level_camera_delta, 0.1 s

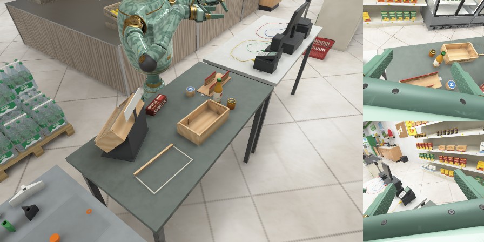R 176 430 1289, 97 9 24, 24 -1 -97, 110. L 229 536 1607, 43 51 -75, -87 3 -49, 110. Base. Camera 1020, -1 68 74, 100 2 0

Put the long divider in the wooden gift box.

R498499499500500500500 L498499499500500500500 B511519498
